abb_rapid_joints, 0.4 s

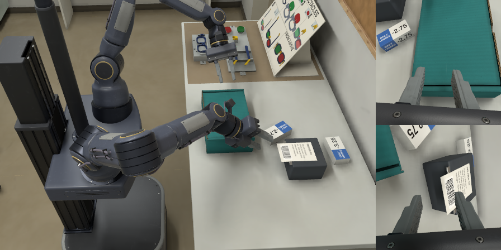R joints 34 37 57 111 68 -42 -1, 592 -168 108, 79 6 -61, 62 -9 78, 44. L joints -4 24 -10 96 38 58 56, 507 123 134, 18 -71 -68, -96 1 -27, 36. Torso joints 447. Base. Camera 324 -942 1025, 2 68 -73, 100 -4 -1
T_ROB_R: MoveAbsJ [34.4,36.8,56.7,111.1,67.9,-41.7,-0.9], vmax, fine, tool0;
T_ROB_R: g_MoveTo 44.3;
T_ROB_L: MoveAbsJ [-4.0,23.5,-10.4,96.2,37.8,57.6,55.6], vmax, fine, tool0;
T_ROB_L: g_MoveTo 36.0;
Set_torso [447.0];
Set_base [0.0,0.0,0.0];

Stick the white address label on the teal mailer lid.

T_ROB_R: MoveAbsJ [33.3,41.0,52.7,108.7,57.9,-43.2,-1.2], vmax, fine, tool0;
T_ROB_L: MoveAbsJ [-6.5,30.2,-12.5,86.4,34.2,68.1,71.3], vmax, fine, tool0;
Set_torso [445.8];
Set_base [0.1,0.2,0.0];
